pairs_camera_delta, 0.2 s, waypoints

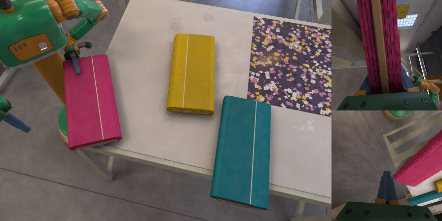R -497 64 825, 36 56 75, 71 -69 17, 0. L -382 -156 1036, 39 82 -41, 2 -45 -89, 44. Camera 1672, 1 -46 -89

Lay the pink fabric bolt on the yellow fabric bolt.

R: position x=-1 y=-1 z=+0 rotation rx=-0.1 ry=+0.0 rz=+0.0 | L: position x=+20 y=+8 z=-27 rotation rx=-4.5 ry=+1.4 rz=-1.1 grip=-9
